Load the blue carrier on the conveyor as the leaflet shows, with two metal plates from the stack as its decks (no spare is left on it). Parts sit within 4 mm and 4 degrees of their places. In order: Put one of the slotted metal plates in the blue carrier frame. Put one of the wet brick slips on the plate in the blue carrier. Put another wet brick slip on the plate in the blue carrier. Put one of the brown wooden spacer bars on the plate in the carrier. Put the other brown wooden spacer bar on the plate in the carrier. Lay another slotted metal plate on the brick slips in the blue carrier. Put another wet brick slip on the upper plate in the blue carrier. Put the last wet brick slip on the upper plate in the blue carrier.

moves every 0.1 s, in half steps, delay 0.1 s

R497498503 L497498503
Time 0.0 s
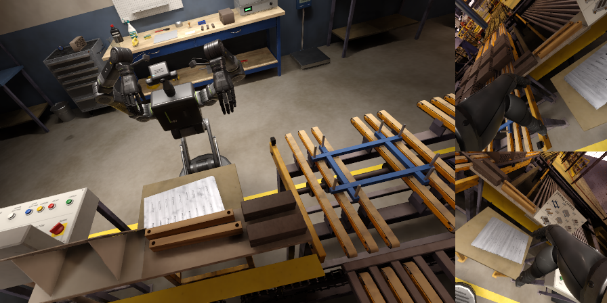C545 R373631473500600500516500401096t515488623i521606624m504606625r487607622l472604602e307629515 L467641463500600500484500599096t515512623i521394624m504394625r487393622l472396602e480644542

hold
Li501500500r500511501l500502501
Li502500500m501500500r500542494l502524507
Li502500500m502500500r502563467l506554496
Lr503549448l507560468
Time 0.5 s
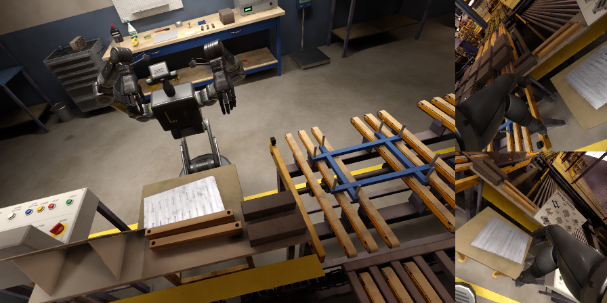C545 R373631473500600500516500401096t515488623i521606624m504606625r487607622l472604602e307629515 L467641463500600500484500599096t515512623i523395624m505394625r487425619l473413608e480644542

Lr502521458l505536455
Ll501510466
Ll500499485
Lr500500498
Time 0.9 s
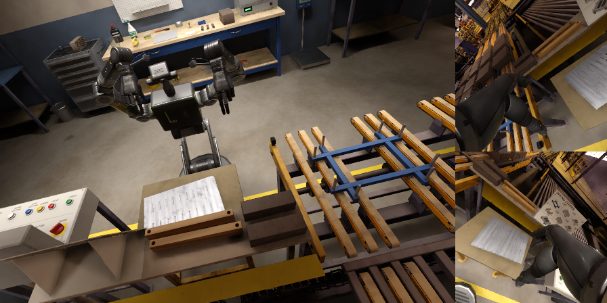C545 R373631473500600500516500401096t515488623i521606624m504606625r487607622l472604602e307629515 L467641463500600500484500599096t515512623i523394624m506394625r490461570l479462564e480644542

Lr500500498l500499497
Ri501500500r500489501l500498501 Lr500500498
Ri502500500m501500500r500458494l502476507 Lr500500498
Rm502500500r502437467l506446496
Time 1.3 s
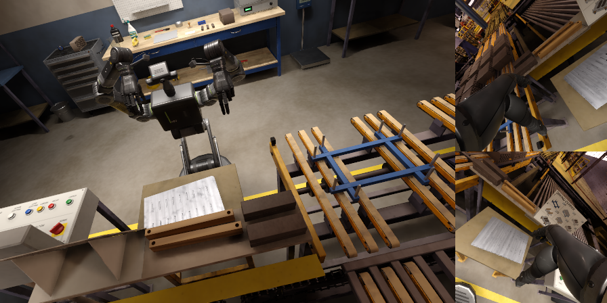C545 R373631473500600500516500401096t515488623i522605624m504606625r487598623l472602604e307629515 L467641463500600500484500599096t515512623i523394624m506394625r490461568l478461560e480644542

Rm502500500r503451448l507440468 Lr500499499l501500500
Ri501500500l505464455 Lr500499499
Rl501490466
Rl500501485
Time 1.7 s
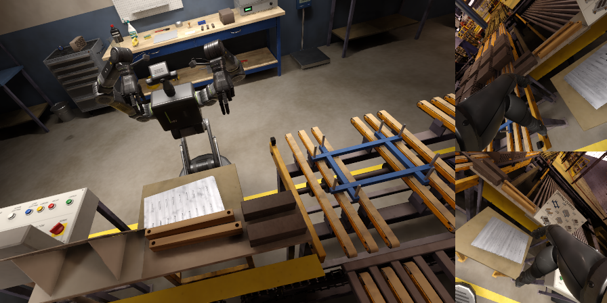C545 R373631473500600500516500401096t515488623i523605624m506606625r490539572l479538569e307629515 L467641463500600500484500599096t515512623i523394624m506394625r490460567l479461559e480644542

Rr500500498
R497494503r500501496l500501497 L497492503
R497484505r500501496e504498486 L497482505e501498489
R496470508r500500498e507492481 L496468508497500499500e501492483
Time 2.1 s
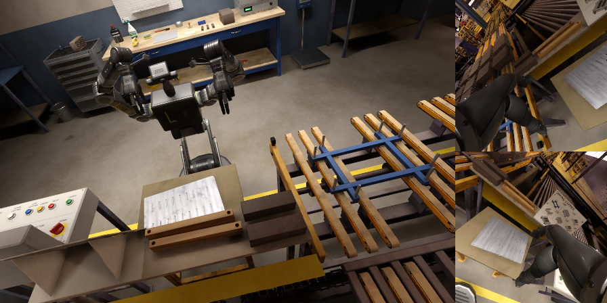C545 R373630473500600500516500401096t515488623i524605624m506606625r490540567l478539560e307629514 L467640463500600500484500599096t515512623i523394624m506394625r490460566l479461559e480644542

R496460508497500499500r500500499e507480481 L495458506e499482484
R495452506e510472486 L497450505e491470486
R497442505e517466493 L497440505e483460484
R497440503e522464495 L497438503e479458486
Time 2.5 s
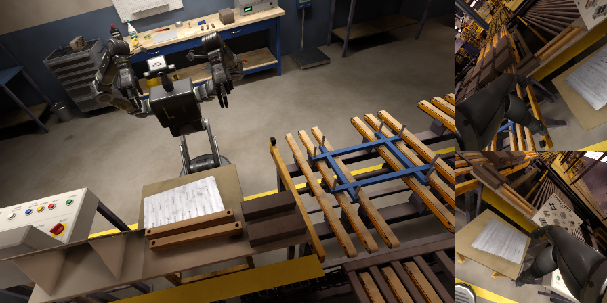C545 R372622474501600499516499401096t515488623i524605624m506606625r490540566l478539559e308625512 L467631464500600499484501599096t515512623i523394624m506394625r490460566l479461559e479641540

R498448501e516464497 L496448501e482460489
R497452499e510464499 L497452499e487460493
R497454499e508462500 L498454501e491460497
R496456501e506464498 L496454501e491460497
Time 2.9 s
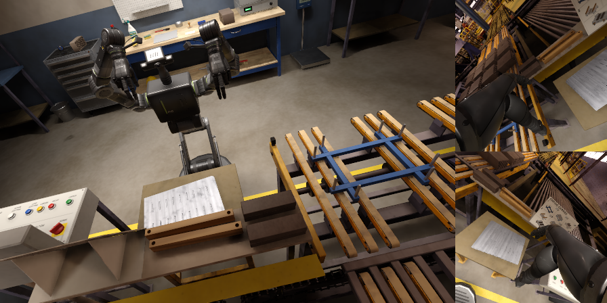C545 R372612474500600499516499401096t515488623i524605624m506606625r490540566l478539559e312618512 L467621464500600499484501599096t515512623i523394624m506394625r490460566l479461559e476632538

R497456503e508464500 L496454501e491460497
R496456501e508464500 L496456501e491462497
R498458501e508464500 L498458501e492462496
R498458501e508464500 L498456501e491462497
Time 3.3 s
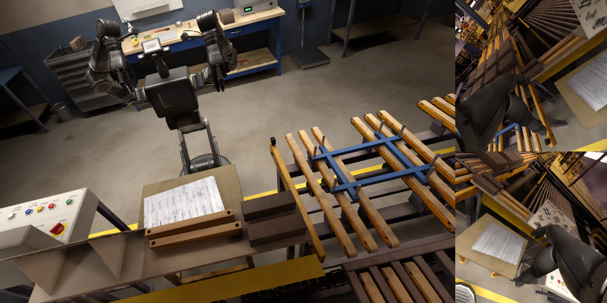C545 R372603474500600500516499401096t515488623i524605624m506606625r490540566l478539559e313609512 L467612464500600499484501599096t515512623i523394624m506394625r490460566l479461559e473623537

R498458501e506464500 L498458501e490462495
R496458501e504464501 L496458501500500500500e492464496
R496458501500500500500e503462501 L496458501e492464496
R496458501e503460501 L496458501e492462494
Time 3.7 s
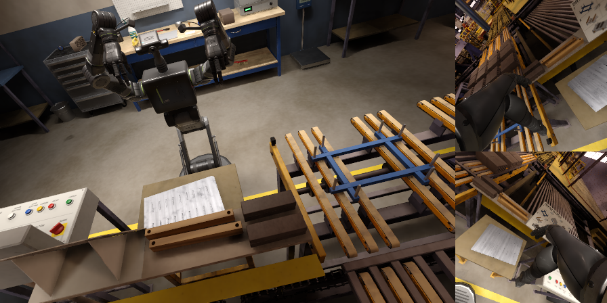C545 R372595473500600500516499401096t515488623i524605624m506606625r490540566l478539559e314602512 L467604463500600499484501599096t515512623i523394624m506394625r490460566l479461559e472615536

R498458501e504460501 L496456501e491462492
R498458501e503460501 L498458501e491462492
R498458501e503460501 L497458499e491462492
R496458499e502460499 L497460499e491464490
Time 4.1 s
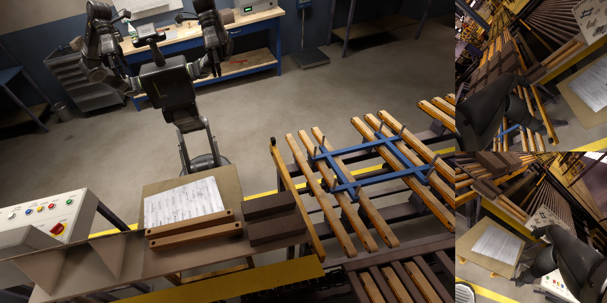C545 R373588473500600500516500401096t515488623i524605624m506606625r490540566l478539559e315596512 L467597463500600500484500599096t515512623i523394624m506394625r490460566l479461559e470610535

R496462501e499462496 L496462501500500500500e495470489
R496472501e494466494 L497470503e502480487
R498484501e494480494 Le502492487
R498494501502500499500
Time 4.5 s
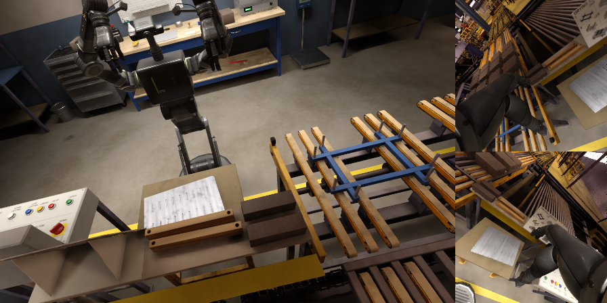C545 R373582473500600500516500401096t515488623i524605624m506606625r490540566l478539559e314589512 L467591463500600500484500599096t515512623i523394624m506394625r490460566l479461559e470604533

hold
R497496505500500500500 L497494503
R495496506
hold
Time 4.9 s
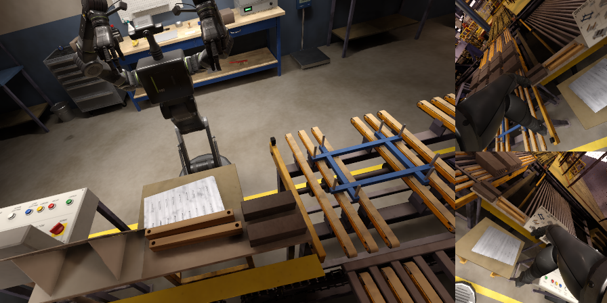C545 R373582473500600500516500401096t515488623i524605624m506606625r490540566l478539559e314588511 L467591462500600500484500599096t515512623i523394624m506394625r490460566l479461559e470604532

B501499500
B508494502
B520486505
B533477508
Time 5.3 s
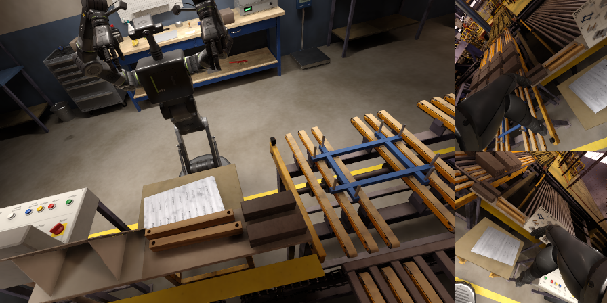C545 R373581472500600500516500401096t515488623i524605624m506606625r490540566l478539559e313588510 L467590462499600499484501599096t515512623i523394624m506394625r490460566l479461559e469604531

B541471510
B543469510
L498500494502500499500 B542470509
L505496511 B535476508
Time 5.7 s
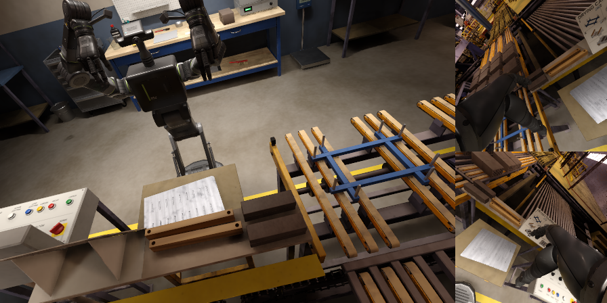C545 R364582450501600501519501402096t515488623i524605624m506606625r490540566l478539559e306588490 L459591443500600500481500598096t515512623i523394624m506394625r490460566l479461559e461604516

B522484506
B509494503
hold
hold
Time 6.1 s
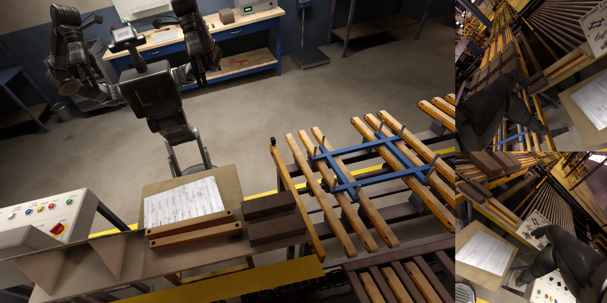C545 R362582441500600500521500402096t515488623i524605624m506606625r490540566l478539559e303588478 L457590436500600500479500598096t515512623i523394624m506394625r490460566l479461559e458604507

hold
hold
hold
hold
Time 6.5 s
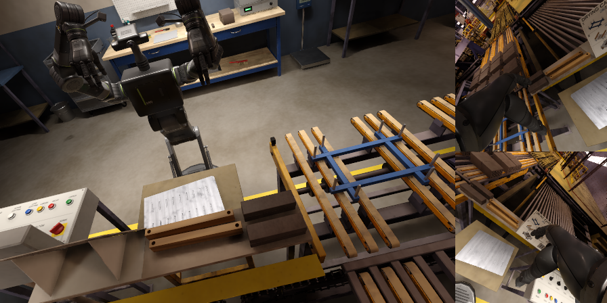C545 R364581443500600500521500402096t515488623i524605624m506606625r490540566l478539559e303588478 L458590437500600500479500598096t515512623i523394624m506394625r490460566l479461559e458604507

hold
hold
hold
hold
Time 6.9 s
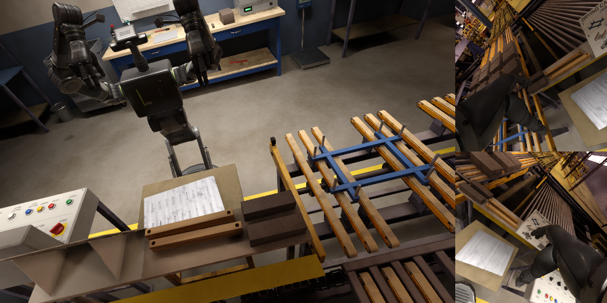C545 R363581443500600500521500402096t515488623i524605624m506606625r490540566l478539559e303588478 L458590437500600500479500598096t515512623i523394624m506394625r490460566l479461559e458604506

R494510495502504499500t500503501i500494501m500497500e491502499 L495510497501496502500t500497501i500506501m500503500
R491528490504508499500t500508501i500489501m500492500e478504496 L491526497503492503500t500492501i500511501m500508500
R484554484505514496500t500512501i500486500m500488500e456508495 L488554495504484507500t500488501i501514501m500512500e533536504
R481578479508520493500t500512500i500488500m500488500e442512495 L486578496505476509500t500488500i501512500m500512500e547542517
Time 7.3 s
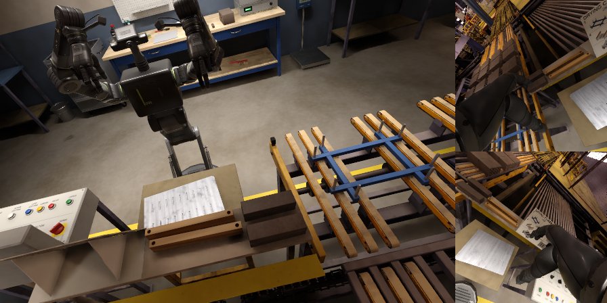C545 R363585441501600501517501401090t515494624i524596626m506600625r490540566l478539559e301588478 L457594436498600501476498597090t515506624i523404626m506400625r490460566l479461559e459606506

R475604474510528493500t500511500i500488500m500488500e432512498 L484606495509468514500t500489500i500511500m500512500e556546526
R473622469514532491500t500512500i500487500m500488500e435520493 L481628493512462517500t500488500i500511500m500512500e551550524
R470634463516536491500t500514500i500488500m500488500e443536480 L479640492512458519500t500486500i500511500m500512500e542560514
R468640460516536491500t500512500i500488500m500488500e453552471 L478644490510456520500t500488500i500512500m500512500
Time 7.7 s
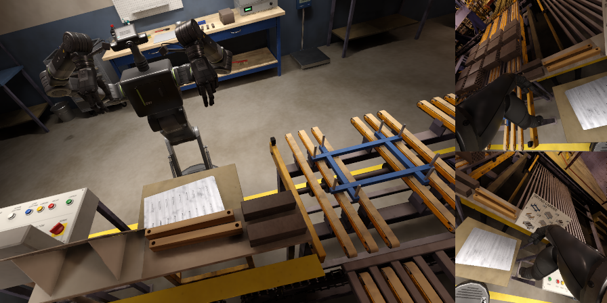C545 R359606436507599508499508400058t515509624i524579625m506584625r490540566l478539559e289591477 L454616435488599505456490589059t515491624i524419626m506416625r490460566l479461559e469615510

R468640460514536491500t500510500i500488500m500488500 L478642490510456518500t500490500i500512500m500512500
R469638461514536491500t500509500i500495500m500488500 L479640492512458517500t500491500i500506500m500511500
R470636463514536491500t500510500i500496500m500495500 L479640494512458519500t500492500i500504500m500505500
R470638463513538489500t500503500i500498500m500495500e473562473 L479642494510458520500t500497500m500503500e510566497
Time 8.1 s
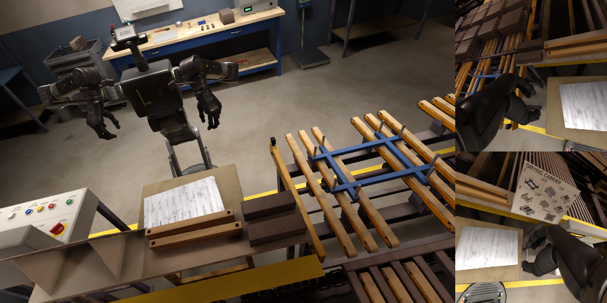C545 R354634428515598516475519405031t515523624i524568625m506569625r490540566l478539559e281602471 L450644433474596507434477571032t515478624i524431626m506431625r490460566l479461559e474629510

R472636465513536489500t500504500e478562476 L481642493510456518500t500501500e508562498
R470636465514536491500t500503499i500498499m500497499 L481640493512458517500t500495499i499504499m500504499r500500499l500500499
R470638465514536491500t501512497i499494498m500494498r500501498l501500498 L479640494512458517500t500498500i500500499m501501500l500501500
R472638463514536491500t500502500i500499500m500499500r500501500l501500500 L479640492510458518500i500499500
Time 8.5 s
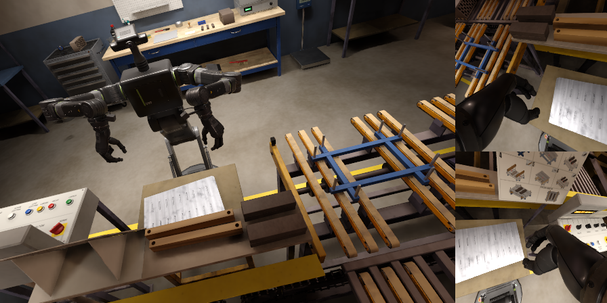C545 R349661421526594520454530416022t515528624i524565625m506565625r490540566l478539559e276615466 L446673431461592505420463548025t515474624i523434625m506434625r490460566l479461559e476642510

R470638463514536491500t500506499i500498500m500497499r500500499l500500499 L479642494510456518500l500500501
R472636465514536491500t499495501i501503501m500503501r500500501l500500501 L479642494510456518500e488562495
R470638465514536491500m500502501 L480644496512458519500
R472638465514536491500 L477642495510458518500
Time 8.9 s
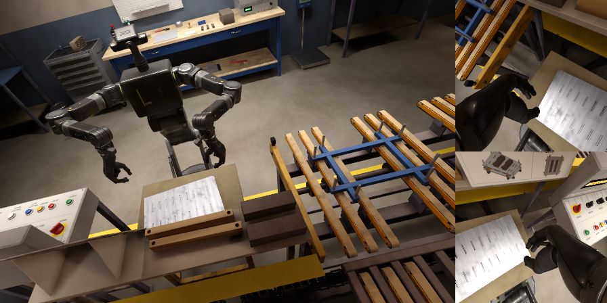C545 R343692412538590522436543436020t515530624i524564625m506565625r490540566l479539559e274633461 L441704429448585497416449517026t515474624i524432625m507433625r490460566l479461560e473658508

R470638463514538491500e511572488 L479642494510458518500
R472638465514536491500e517570493 L479636494510458518500
R472636465513536489500e523574493 L482622497509462516500
R473632467512536492500e532576494 L485600498508470512500
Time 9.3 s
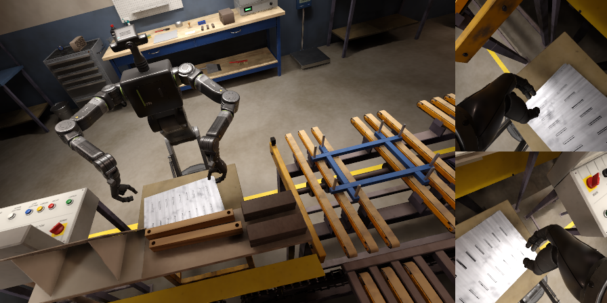C545 R338719405549585521426553458022t515528624i524565625m506565625r490541566l479539559e277647459 L436731427440579488422438490026t515474624i524432625m507433625r490460566l479461560e467671507

R474620470510532493500e536572495 L489572499504478507500
R480598477508526493500 L494542500504486505500
R487568485507518496500 L496518501
R491542492504512499500
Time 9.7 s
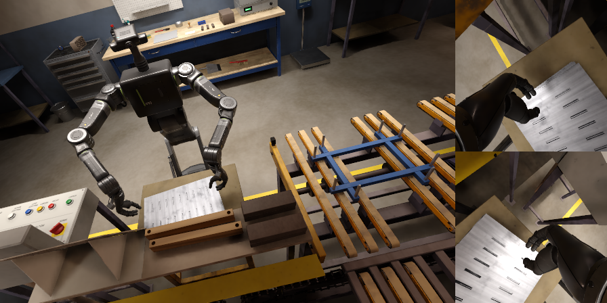C545 R335739400556581517423558475022t515528624i524565625m506565625r490541566l479539559e282657459 L435742426438577483426436479026t515474624i524432625m507433625r490460566l479461560e464675506

R497518497 L499498503
hold
hold
hold
hold
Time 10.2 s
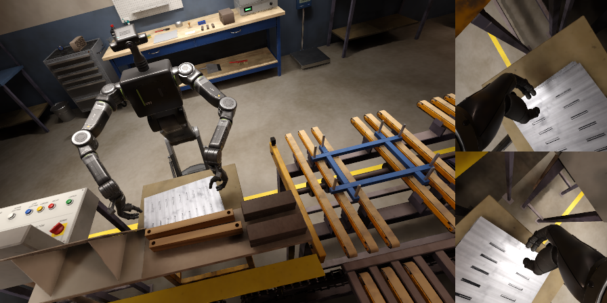C545 R334743399556581516422558478022t515528624i524565625m506565625r490541566l479539559e285661459 L435742426438577483426436479026t515474624i524432625m507433625r490460566l479461560e464676506

hold
R501494502 L499494503
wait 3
R503508503499502498500 L504506501
R509522503 L509516501
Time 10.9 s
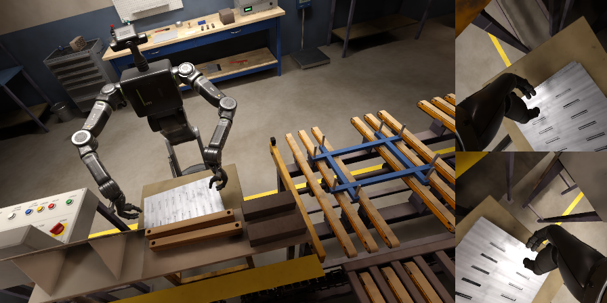C545 R334742399556581516422559478022t515528624i524565625m506565625r490541566l479539559e285661459 L435742426438577483426436480026t515474624i524432625m507433625r490460566l479461560e464676506

R520540504 L518532503
R526550504 L524540503
R522548504 L523546501
R512536505 L517544501
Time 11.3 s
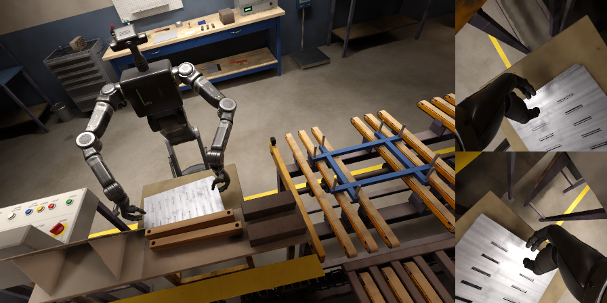C545 R338751399557581516422559479022t515528624i524565625m506565625r490541566l479539559e292667459 L438749426438577484426436480026t515474624i524432625m507433625r490460566l479461560e462679506

R503524503 L507538502
R499518503 L499532503
L494526502
L496520501
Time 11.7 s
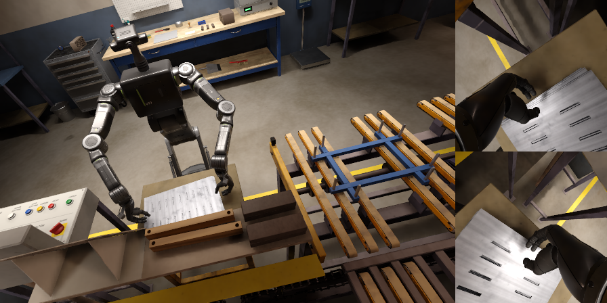C545 R339756399557581515422559479021t515528624i524564625m506564625r490541566l479539559e294670460 L440756426438576484426436480026t515474624i524432625m507433625r490460566l479461560e459682505

L498512501
Ri500502501m500502501
hold
Rm501503501
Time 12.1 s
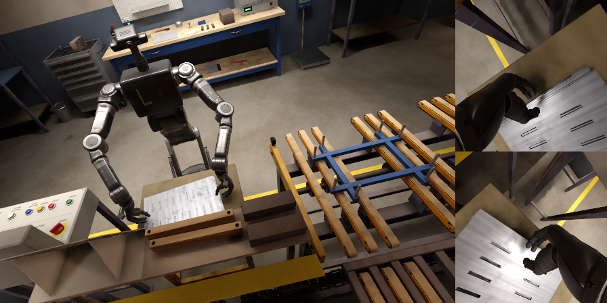C545 R339756399557581515422559479021t515528624i524564625m506564625r490541566l479539559e294670460 L440759426438577483426436480026t515474624i524432625m507433625r490460566l479461560e458682505

hold
R499498503i500503500m501503500 L499500503
R497492503m500504500 L499504503
R490490501m500504501 L499506503
R478492496m500502501
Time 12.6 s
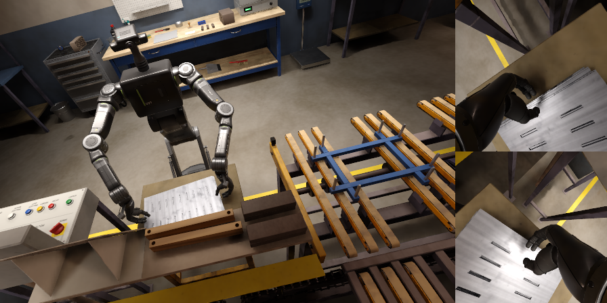C545 R339755399557581515422559479024t515528624i524566625m507567625r490541566l479539559e294670460 L440760426438577483426436480026t515474624i524432625m507433625r490460566l479461560e458683505

R475496495i500499500m500499500
R478502496m500498499
R485504498
R487504500m500499500
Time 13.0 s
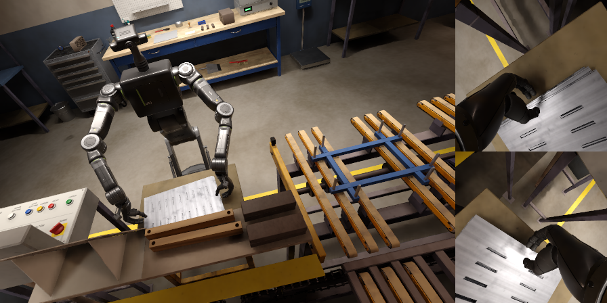C545 R335755398557581515422559479023t515528624i524566625m507566625r490541566l479539559e292670460 L439760426438577483426436480026t515474624i524432625m507433625r490460566l479461560e458683505

R496500501
R508498504
R521496508
R528496510
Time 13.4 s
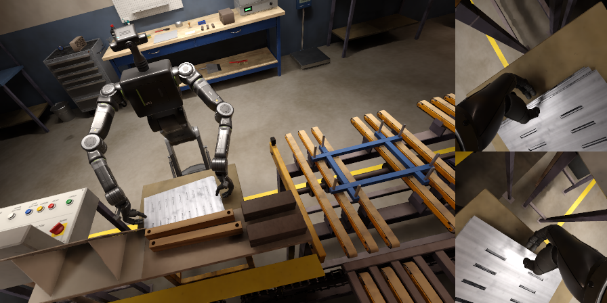C545 R335756398557581515422559479023t515528624i524566625m507566625r490541566l479539559e292670460 L439760426438577483426436480026t515474624i524432625m507433625r490460566l479461560e458683505

R533496511e522494495
R540498513
R547502515i500495499
R550504518i499492499
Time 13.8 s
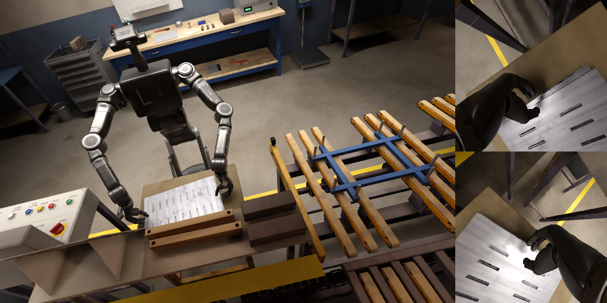C545 R338755399556582514421558479026t515528624i524572626m507566625r490541566l479539559e294669460 L439760426438577483426436480026t515474624i524432625m507433625r490460566l479461560e458683505

R548504519i499491499
R545502517i499490499
R536502516i499490498
Ri499489498
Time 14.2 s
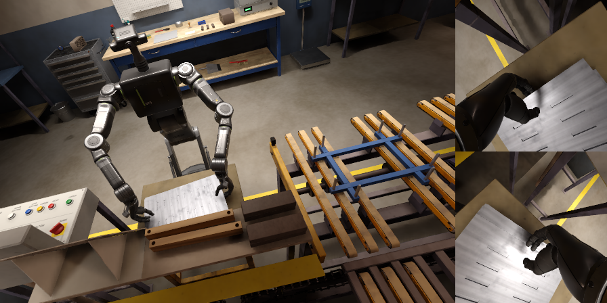C545 R345755400556582514421558479025t515528624i524569626m507566625r490541566l479539559e297669459 L439760426438577483426436480026t515474624i524432625m507433625r490460566l479461560e458683505

hold
R513500508i498489497 Li500501500
Ri498489497
Rt500498500i498490497m500502500 Lt500497500m500503500
R506496506 L501496502t500495500i500501500m500505500
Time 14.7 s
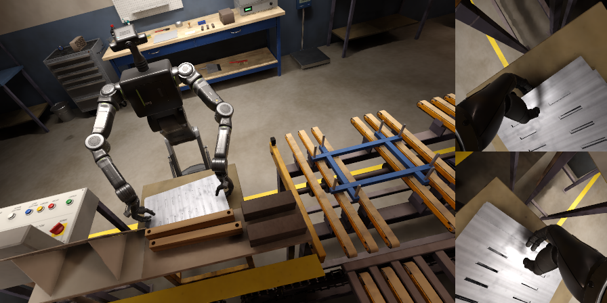C545 R346756400556582514421558479025t515528624i524568626m507566625r490541566l479539559e298669459 L439760426438577483426436479026t515473624i524432626m507434625r490460566l479461560e458683505

R497490505 Lt500495500m500505500
R485486500 L501494502t500495500m500505500
R471486494501500497500i500499499 Lt500495500m500501500
R455490491503500495500i501507501 Lt500496500
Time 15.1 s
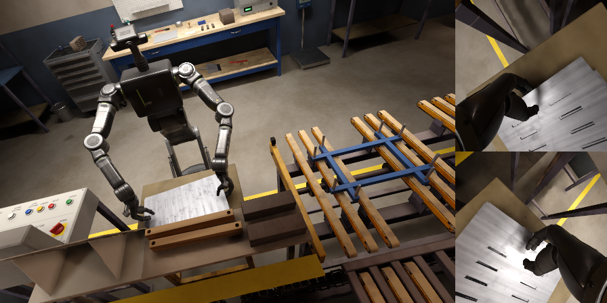C545 R344754400557581515422559479022t514526624i523559623m507568625r490541566l479539559e296669459 L440760426438577483426436479018t515468625i524432626m507438626r490460566l479461560e458683505

R448494489501500491500i501508502 L498494501t500496500
R446498490501500491500 L498492501t500495500
R455502491501500491500
R472514496 L499492503t500495500
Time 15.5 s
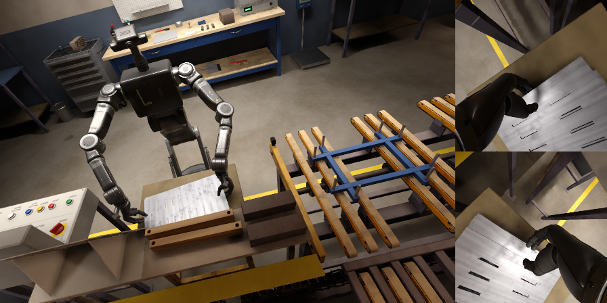C545 R334754398561577516425563480026t514526624i524567625m507568625r490541566l479539559e289669460 L440759426438577483426436479013t515461625i524431626m507436626r490460566l479461560e458683505

R487526500501500497500 L501492502t500495500
R499530503 L501488502t500496498i499505499m499505498l500500499
R501526504 L501484502t501491496i499509498m499509497r500500498l500500498
L498474501t502485492i498513496m499513494r500500497l501500497
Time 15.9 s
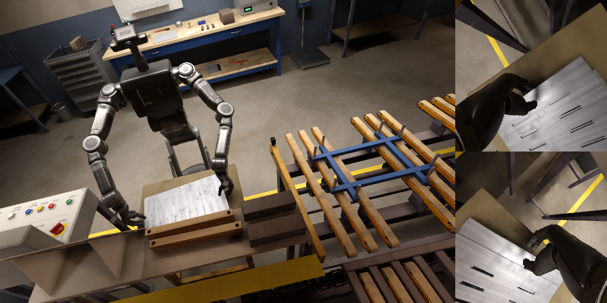C545 R333759397562576517426564480026t514526624i524567625m507568625r490541566l479539559e291672461 L440759426438576484426436479009t516456624i524430626m507435627r490460565l478461559e459683505

R499502504 L498462501t501486493i498514496m499514494r500500497
L498456501t501491495i498514496r500500497l501499497
L499460503t501493497m499514494r500500497
R497498503 L501466502m499514493r500500497l500499498
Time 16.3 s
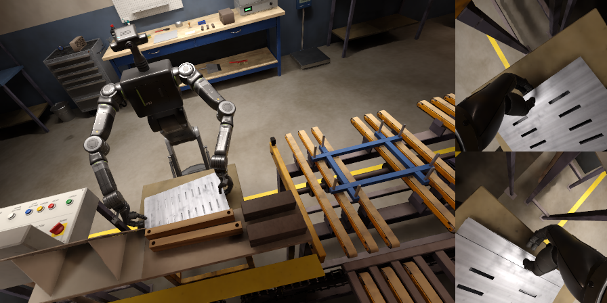C545 R333760397562577517426564480026t514526624i524567625m507568625r490541566l479539559e292674461 L440754426437576483427435479000t516449620i523432625m506436627r490460561l479460555e461681506

Li499513497r500499497l500500498
Li499512497l500500498
Lr500499498l500499498
Lr500499498l500499498
Lt501494497
